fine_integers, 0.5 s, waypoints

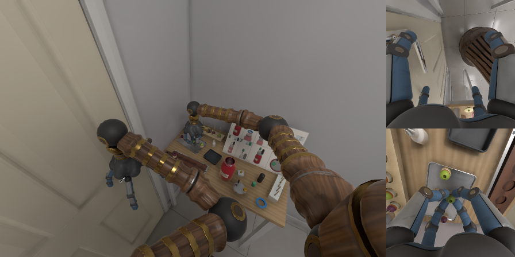R 796 -151 45, 1 -1 -100, -16 99 -1, 18, tips 0 -17 178, 17 0 179, 0 20 178, -20 0 179. L 471 160 221, 0 0 -100, 0 -100 0, 195, tips 0 110 179, 110 0 179, 0 -110 179, -110 0 179. Base. Camera 119 -18 811, 72 -14 -68, -19 -98 0
79575,-15080,4513,-2562,31255,-91,1819,0,-1743,17839,1745,-14,17857,0,2036,17791,-1958,41,17878,47075,15959,22121,-31395,9,32,19540,0,10975,17883,10984,1,17878,-2,-10983,17879,-10983,0,17879,0,0,0

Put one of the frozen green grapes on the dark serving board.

73827,-9541,8078,-1923,31354,-10,335,0,-942,17392,484,-3,17132,-15,926,17208,-677,16,17223,47058,15966,22134,-31398,5,40,19540,0,10975,17883,10984,1,17878,-2,-10983,17879,-10982,0,17879,-8,-6,-3
